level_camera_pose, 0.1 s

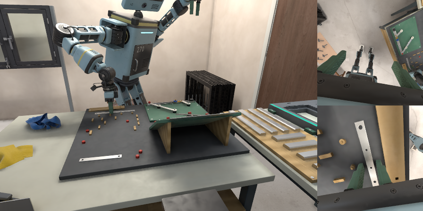R -270 415 952, 0 100 0, -20 0 98, 29. L 232 -111 1312, 0 100 0, -47 0 -88, 110. Base. Camera 445, 0 38 93, 100 0 0
R432604488500600500480500598029 L558472578500600500453500412110 B500500500

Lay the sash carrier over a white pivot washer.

hold
